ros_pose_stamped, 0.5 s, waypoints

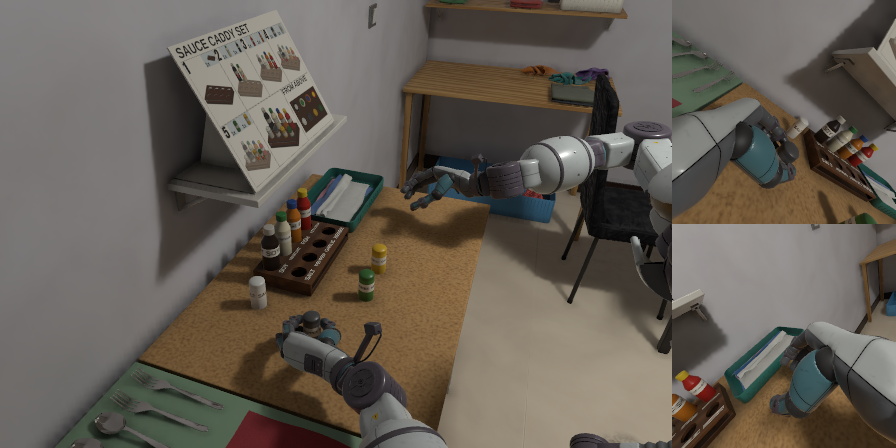R 715 -408 95, 74 42 -53, 49 -87 1, 58, tips 21 19 153, 30 97 155, 6 97 154. L 798 112 52, 32 -88 -34, -94 -34 1, 31, tips 22 -32 153, 30 -82 155, 6 -83 154. Base. Camera 487 792 768, 30 -79 -53, -94 -35 0
right_pose: {position: {x: 0.7148, y: -0.4077, z: 0.0951}, orientation: {x: -0.844, y: -0.226, z: -0.471, w: 0.120}}
right_gripper: {position: 0.0576}
right_thumb: {thumb_x: 0.0214, thumb_y: 0.0189, thumb_z: 0.1531}
right_index: {index_x: 0.0301, index_y: 0.0967, index_z: 0.1545}
right_middle: {middle_x: 0.0058, middle_y: 0.0971, middle_z: 0.1543}
left_pose: {position: {x: 0.7983, y: 0.1120, z: 0.0521}, orientation: {x: 0.672, y: -0.466, z: 0.470, w: 0.333}}
left_gripper: {position: 0.0307}
left_thumb: {thumb_x: 0.0223, thumb_y: -0.0316, thumb_z: 0.1532}
left_index: {index_x: 0.0302, index_y: -0.0822, index_z: 0.1547}
left_middle: {middle_x: 0.0060, middle_y: -0.0831, middle_z: 0.1542}
base: {forward: 0.0000, left: 0.0000, turn_left: 0.000}

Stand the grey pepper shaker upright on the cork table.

right_pose: {position: {x: 0.7150, y: -0.4075, z: 0.0951}, orientation: {x: -0.844, y: -0.226, z: -0.471, w: 0.120}}
right_gripper: {position: 0.0578}
right_thumb: {thumb_x: 0.0214, thumb_y: 0.0182, thumb_z: 0.1534}
right_index: {index_x: 0.0299, index_y: 0.0972, index_z: 0.1543}
right_middle: {middle_x: 0.0058, middle_y: 0.0971, middle_z: 0.1542}
left_pose: {position: {x: 0.7984, y: 0.1121, z: 0.0520}, orientation: {x: 0.673, y: -0.472, z: 0.465, w: 0.330}}
left_gripper: {position: 0.0330}
left_thumb: {thumb_x: 0.0223, thumb_y: -0.0305, thumb_z: 0.1532}
left_index: {index_x: 0.0302, index_y: -0.0833, index_z: 0.1547}
left_middle: {middle_x: 0.0060, middle_y: -0.0841, middle_z: 0.1542}
base: {forward: -0.0001, left: -0.0003, turn_left: 0.000}
